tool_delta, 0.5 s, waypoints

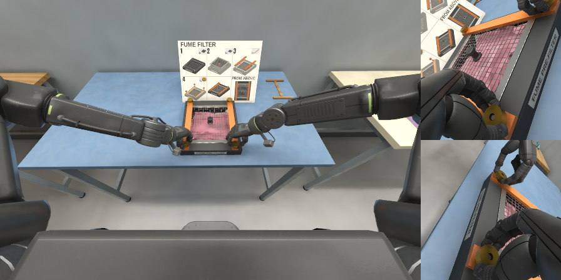R 107 489 320, 0 100 0, -97 0 23, 20, tips 14 24 104, 21 56 105, 5 57 105, -8 34 50, -17 33 45. L -104 488 317, 0 100 0, -54 0 -84, 20, tips 14 -24 104, 20 -56 105, 5 -57 105, -8 -33 50, -18 -33 45. Base. Head 0 55. Camera 552, 0 82 57, 100 0 0

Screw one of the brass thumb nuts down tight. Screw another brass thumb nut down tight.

R499500499500501544486t498514496i498492498m499491497r500501497l500501498 L499500501500500544486t500481494i498511497m500513495r500499498l500499498 B500500500
